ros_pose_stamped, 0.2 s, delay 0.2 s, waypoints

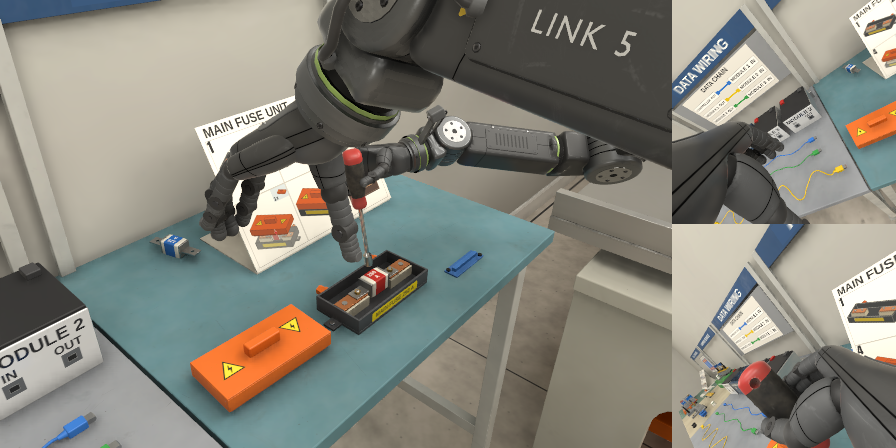R 547 -37 253, -2 99 -16, 100 2 0, 21, tips 14 22 104, 17 55 105, 3 54 105, -10 53 102, -23 53 92. L 398 377 425, 0 0 -100, -100 0 0, 81, tips 13 10 103, 18 -89 104, 3 -90 105, -11 -90 102, -24 -88 86. Base. Camera 201 678 648, 40 -76 -51, -89 -46 -1
right_pose: {position: {x: 0.5470, y: -0.0374, z: 0.2526}, orientation: {x: -0.533, y: -0.546, z: -0.452, w: 0.462}}
right_gripper: {position: 0.0206}
right_thumb: {thumb_x: 0.0143, thumb_y: 0.0216, thumb_z: 0.1040}
right_index: {index_x: 0.0165, index_y: 0.0553, index_z: 0.1050}
right_middle: {middle_x: 0.0032, middle_y: 0.0543, middle_z: 0.1050}
right_ring: {ring_x: -0.0103, ring_y: 0.0534, ring_z: 0.1017}
right_little: {little_x: -0.0228, little_y: 0.0529, little_z: 0.0918}
left_pose: {position: {x: 0.3985, y: 0.3766, z: 0.4251}, orientation: {x: 0.707, y: -0.707, z: 0.000, w: 0.001}}
left_gripper: {position: 0.0806}
left_thumb: {thumb_x: 0.0126, thumb_y: 0.0104, thumb_z: 0.1033}
left_index: {index_x: 0.0177, index_y: -0.0890, index_z: 0.1043}
left_middle: {middle_x: 0.0034, middle_y: -0.0895, middle_z: 0.1052}
left_ring: {ring_x: -0.0106, ring_y: -0.0901, ring_z: 0.1021}
left_little: {little_x: -0.0237, little_y: -0.0879, little_z: 0.0857}
base: {forward: 0.0000, left: 0.0000, turn_left: 0.000}

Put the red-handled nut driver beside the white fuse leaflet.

right_pose: {position: {x: 0.5809, y: -0.0626, z: 0.2717}, orientation: {x: -0.618, y: -0.643, z: -0.318, w: 0.323}}
right_gripper: {position: 0.0067}
right_thumb: {thumb_x: 0.0150, thumb_y: 0.0519, thumb_z: 0.0911}
right_index: {index_x: 0.0175, index_y: 0.0383, index_z: 0.0990}
right_middle: {middle_x: 0.0037, middle_y: 0.0459, middle_z: 0.1020}
right_ring: {ring_x: -0.0104, ring_y: 0.0501, ring_z: 0.1007}
right_little: {little_x: -0.0230, little_y: 0.0511, little_z: 0.0909}
left_pose: {position: {x: 0.3988, y: 0.3769, z: 0.4249}, orientation: {x: 0.707, y: -0.707, z: 0.000, w: 0.001}}
